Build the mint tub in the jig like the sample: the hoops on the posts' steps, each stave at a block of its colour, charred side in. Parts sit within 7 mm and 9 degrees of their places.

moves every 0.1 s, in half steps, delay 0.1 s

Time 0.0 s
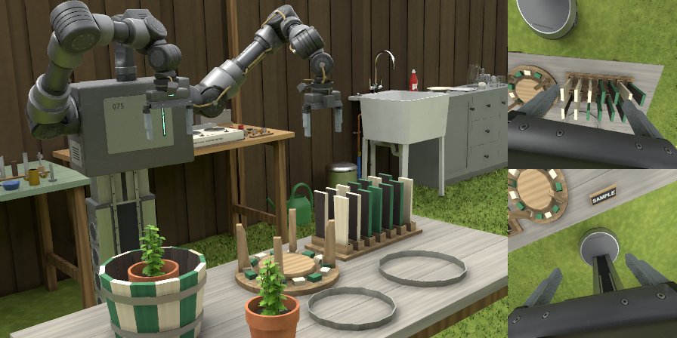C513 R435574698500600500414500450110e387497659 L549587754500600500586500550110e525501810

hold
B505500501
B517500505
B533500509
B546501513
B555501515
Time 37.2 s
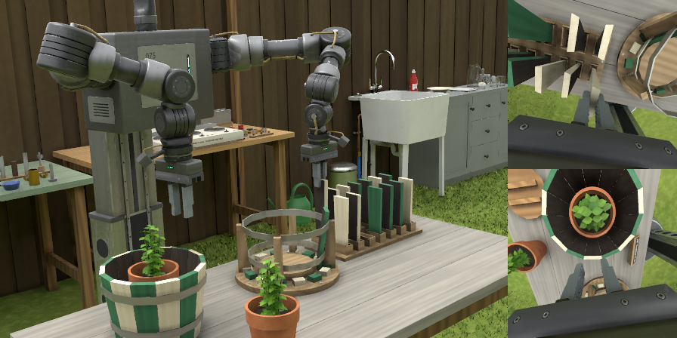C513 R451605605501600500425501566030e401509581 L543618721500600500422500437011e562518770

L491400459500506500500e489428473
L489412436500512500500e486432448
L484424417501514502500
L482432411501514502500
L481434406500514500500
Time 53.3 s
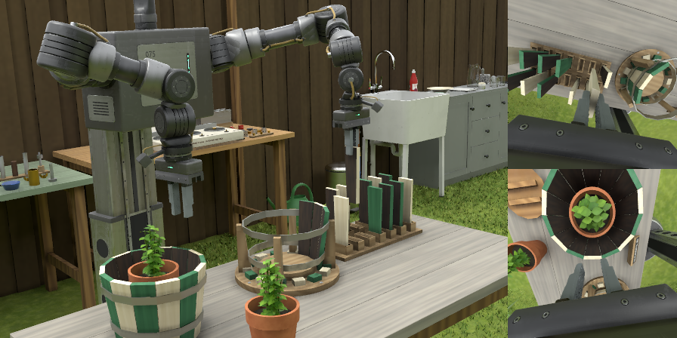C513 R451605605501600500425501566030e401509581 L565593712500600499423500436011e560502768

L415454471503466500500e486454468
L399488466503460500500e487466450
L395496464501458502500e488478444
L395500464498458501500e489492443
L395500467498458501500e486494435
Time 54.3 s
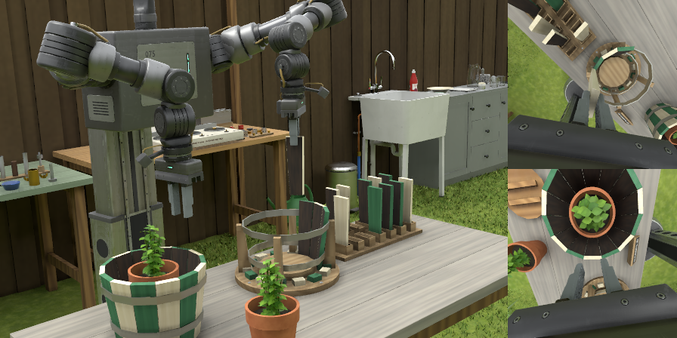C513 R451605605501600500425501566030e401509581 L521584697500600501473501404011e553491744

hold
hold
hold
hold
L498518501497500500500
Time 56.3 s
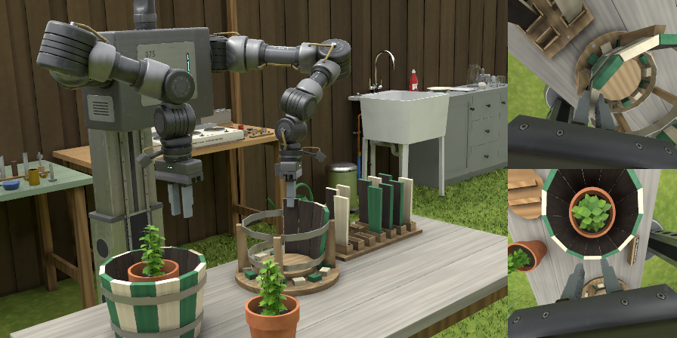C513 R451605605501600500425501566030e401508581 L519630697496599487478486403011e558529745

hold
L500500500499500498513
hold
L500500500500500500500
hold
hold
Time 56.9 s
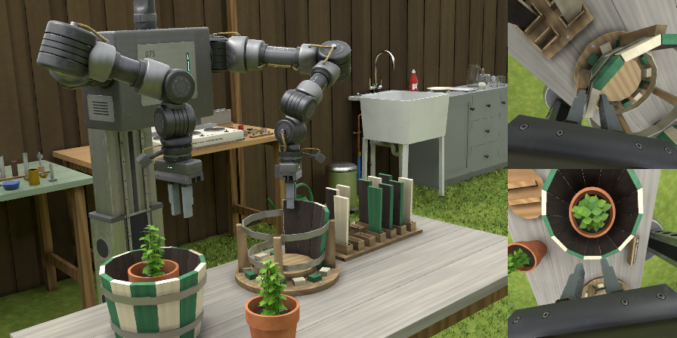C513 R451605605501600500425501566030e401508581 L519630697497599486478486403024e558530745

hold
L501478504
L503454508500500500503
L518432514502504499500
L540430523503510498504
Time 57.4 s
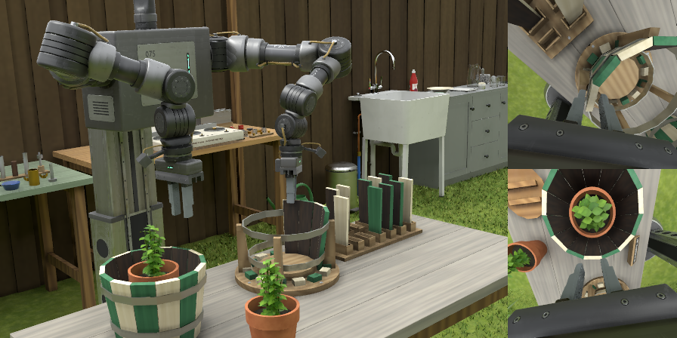C513 R451605605501600500425501566030e401508581 L519625698497599486478486403024e558527746

L576448537503520498500
L606476550505526496500e516464591
L623496560506530495500e512480592
L626500560505532494503e506484581
L626502560506532495500e504486575
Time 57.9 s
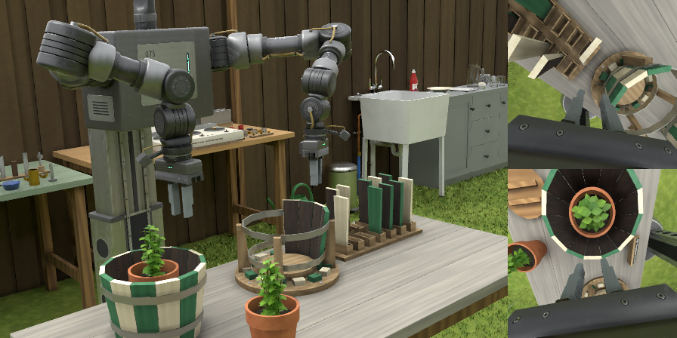C513 R451605605501600500425501566030e401508581 L541616709497600491460491409031e561516762

L625500558506532495500
L623500560506530495500
L625500558506532495500e500506546
L624500561505532496500
L623502560506532498503
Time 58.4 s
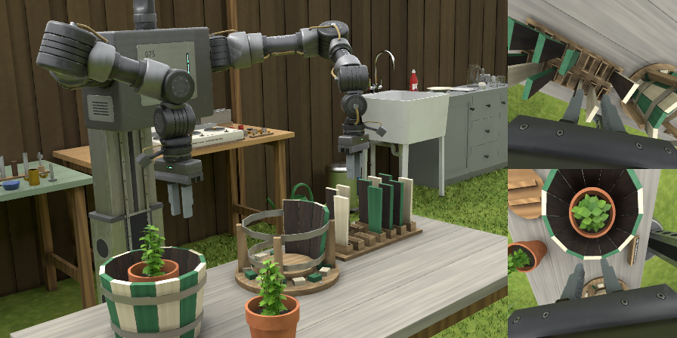C513 R451605605501600500425501566030e401508581 L571616724499600496437496423031e561515777

L623508560508530497500
L612518551506528495500e503524488
L570544532505520496500
L530566513
L503570500
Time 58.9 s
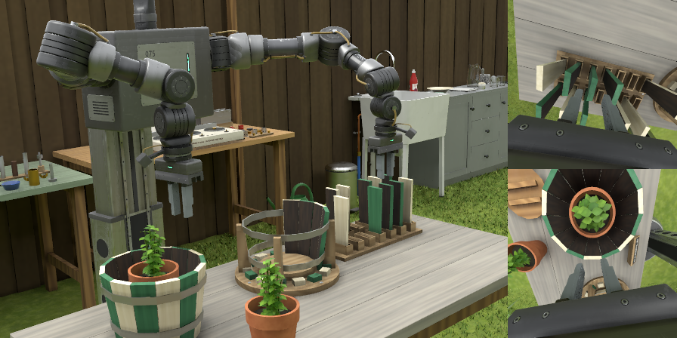C513 R451605605501600500425501566030e401508581 L595622736500600500422500437034e562520777

L499556498
L497530500
L497512500
hold
hold
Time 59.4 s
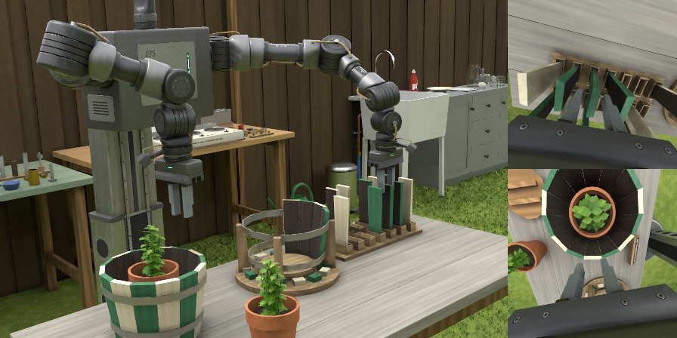C513 R451605605501600500425501566030e401508581 L595631736500600501422501438034e562527774

hold
L500500500500500500466
hold
hold
hold
hold
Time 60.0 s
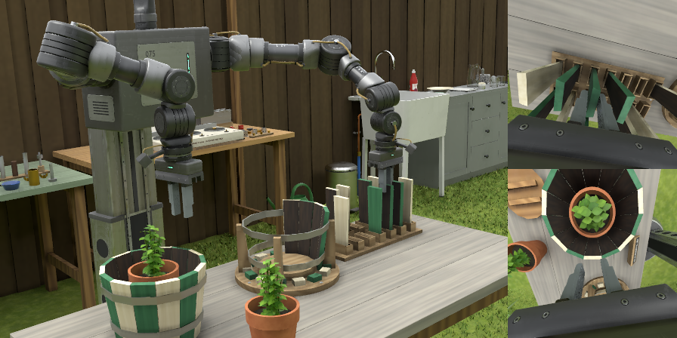C513 R451605605501600500425501566030e401508581 L595631736500600501422501438012e562527774

hold
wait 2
L500476500
L500450500
L502414499
L498390501
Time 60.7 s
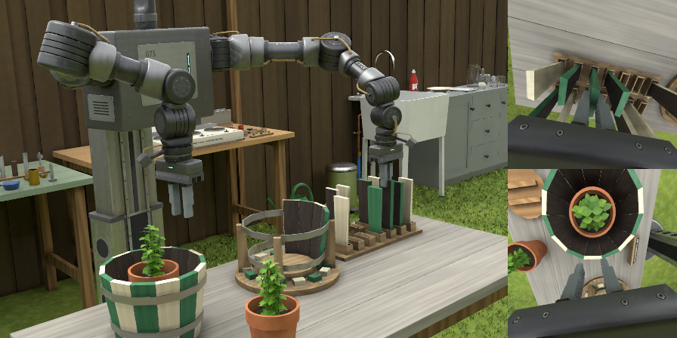C513 R451605605501600500425501566030e401508581 L595625736500600501422501438011e562524775

L499370498
L497364500
L488362494500496500500e489422518
L474368489500490500500e487424515
L446384476501480502500e483424511
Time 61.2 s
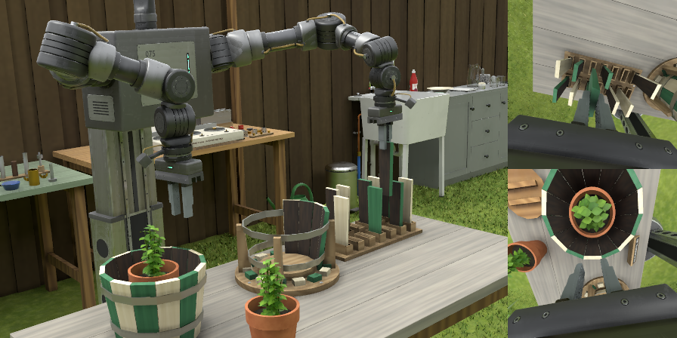C513 R451605605501600500425501566030e401508581 L594594735501600500423501437011e560508782

L418406465501470502500e481426505
L395438454501462502500e484440495
L388462452501460502500e490460490
L384482450500458503500e493472478
L385492452498458501500e491470469
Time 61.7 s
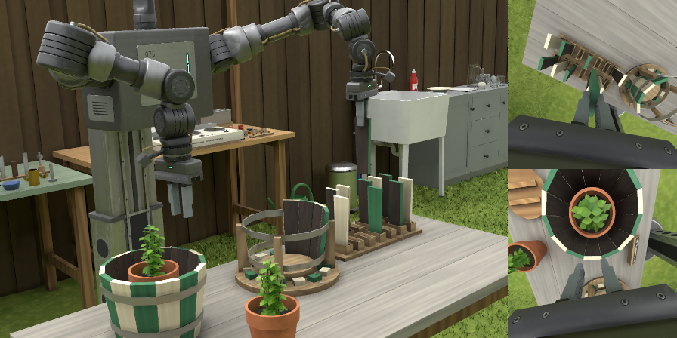C513 R451605605501600500425501566030e401508581 L573577726501600501443501418011e557492782

L385498452498458501500e493474458
L384500450500460503500e496482448
L383500448500460503500e496484438
L384502450501460502500
L384502447500458500500
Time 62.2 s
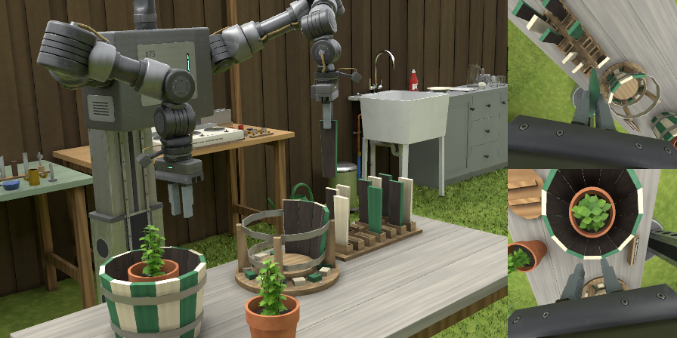C513 R451605605501600500425501566030e401508581 L546576714501600500473501404011e555486772

L384504447498458501500
L384504450498458501500
L385506452500460503500e473490398
L389512454500460503500e464492394
L399520456500464503500
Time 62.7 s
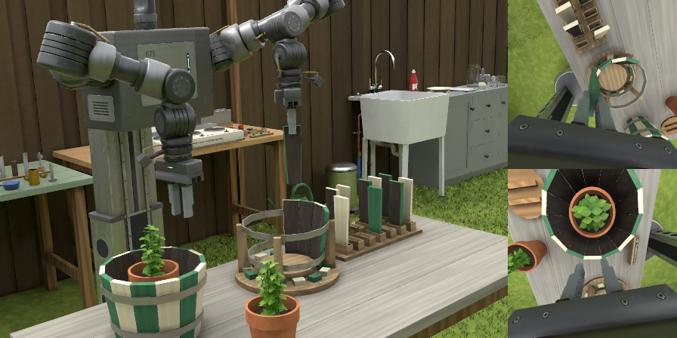C513 R451605605501600500425501566030e401508581 L519577701501600500508500400011e551484750

L433532471500476500500
L466536485500488500500
L490528497
L500512503498498501500
hold
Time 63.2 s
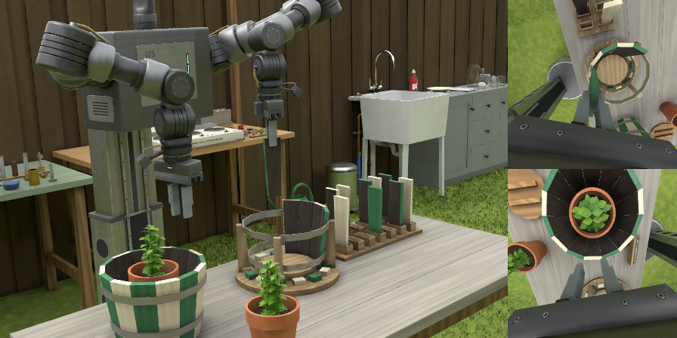C513 R451605604501600500425501566030e401508581 L507584696500600501522500403011e547487733

L500498500
hold
L499510498
L498530501496502501500
L499554506492502499500
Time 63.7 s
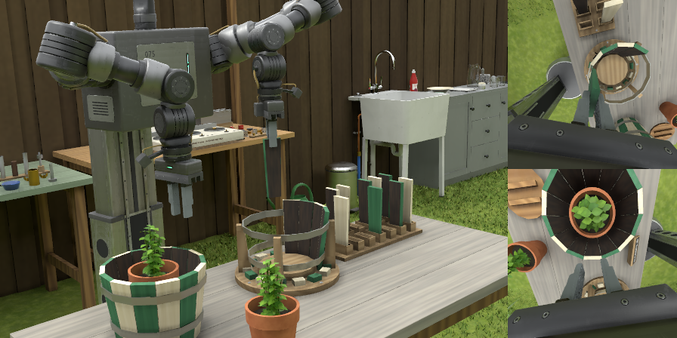C513 R451605605501600500425501566030e401508581 L507585696500600500523500403011e547487733

L499574508489500498500
L500588510488500497500e518574487
L498598507489500498500
L498598504490500497500
L498596504493500498500
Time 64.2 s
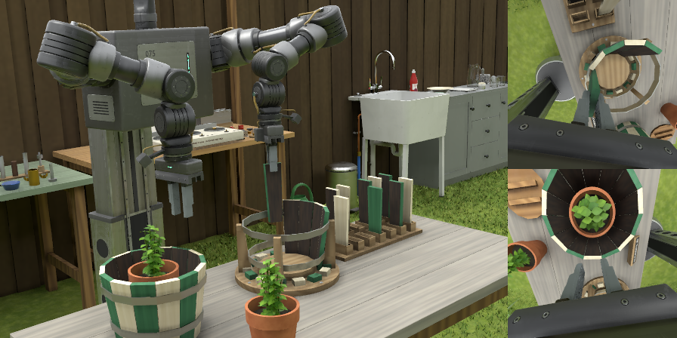C513 R451605605501600500425501566030e401508581 L506605697501600491522491403011e551504730

L500588503493500498500
L500576500
L500560500497500500500
L500546500e497538500
L502536499
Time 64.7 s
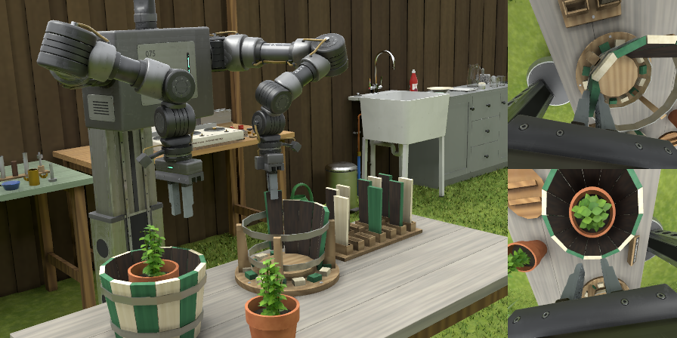C513 R451605605501600500425501566030e401508581 L506624697503599487522487403011e553524729

L500532497
L500522497
L500512500
hold
L498500501
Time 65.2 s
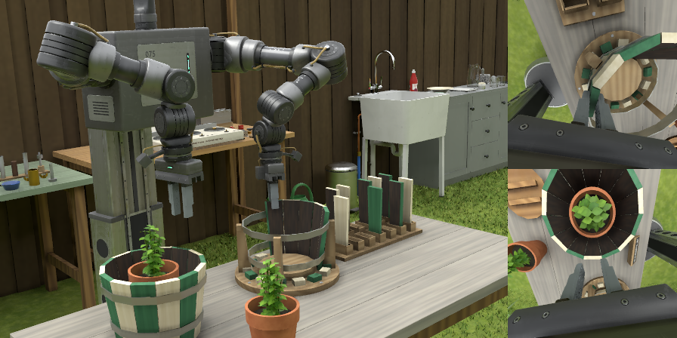C513 R451605605501600500425501566030e401508581 L507630697503599487522487403011e552530730

hold
hold
hold
L500500500500500500513
hold
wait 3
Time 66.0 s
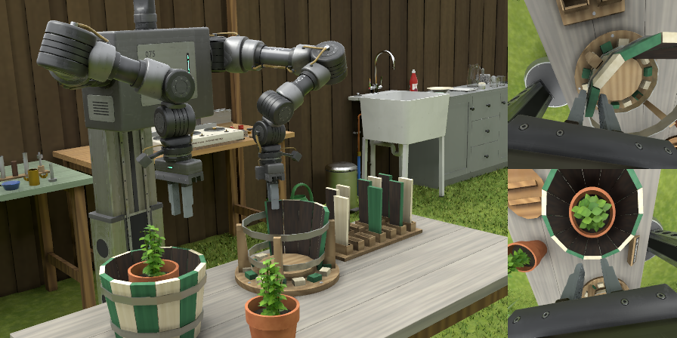C513 R451605605501600500425501566030e401508581 L506630697503599487522487403024e552530730

hold
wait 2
L500476503
L502454506499502498503
L519436508500512497500
L539436508503526498505
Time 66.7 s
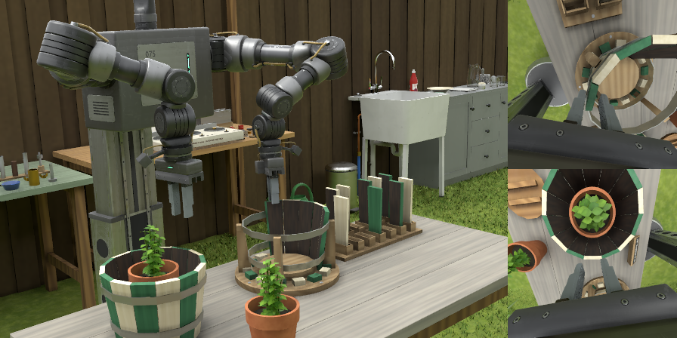C513 R451605605501600500425501566030e401508581 L507624698503599487521486403025e553526730

L564452509506540498500
L581476511508550497500
L590492512509556496500e522478566
L591498511509558496500e517476555
L590500509508558497500
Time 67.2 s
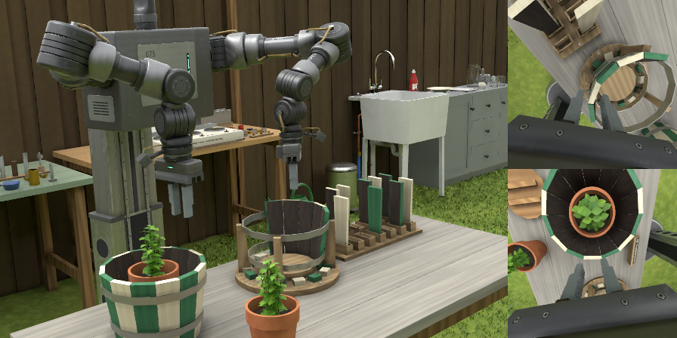C513 R451605605501600500425501566030e401509581 L524616700502600491483492402029e558516743

L588500511508558497503
L588500511508558497500
L590502512508558497505
L591510511507558500500e505508524
L584522511507556500500e505522516
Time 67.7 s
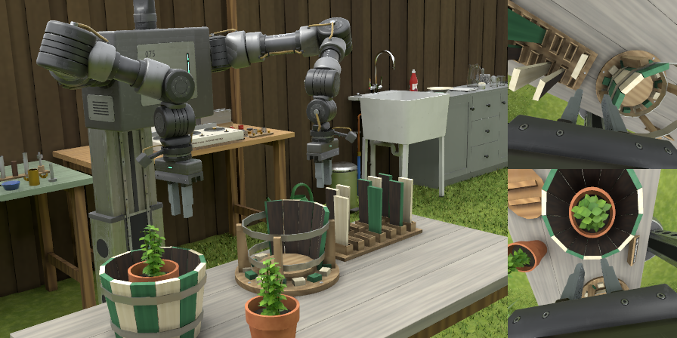C513 R451605605501600500425501566030e401508581 L546617703501600497439498421034e560513753

L562544508504540499500e502538503
L531562504502522499500
L510566503
L500554500e499550498
L499530498e500538500
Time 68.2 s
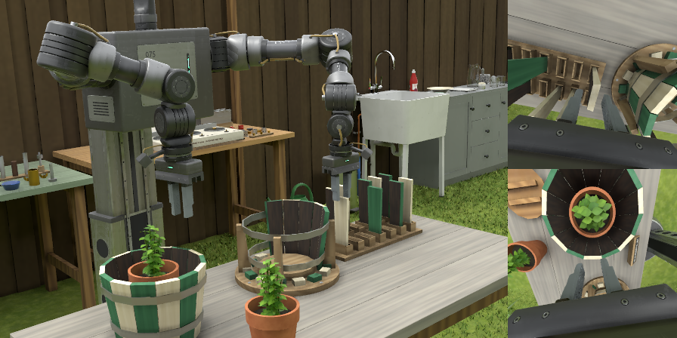C513 R451605605501600500425501566030e401509581 L556629705500600500422500437034e560521754

hold
hold
hold
L500500500
L500500500500500500466
hold
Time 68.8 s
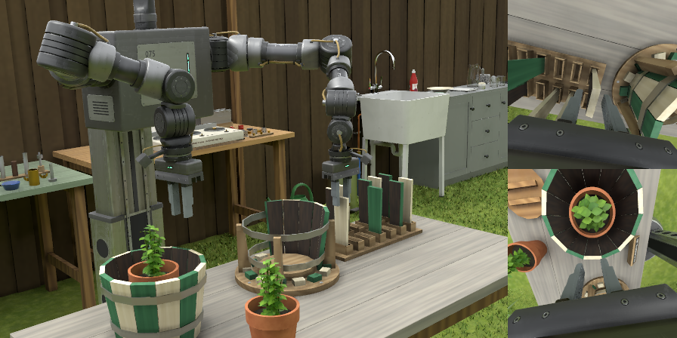C513 R451605605501600500425501566030e401508581 L556631705500600500422500437034e560526754

hold
hold
hold
hold
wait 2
L500474500
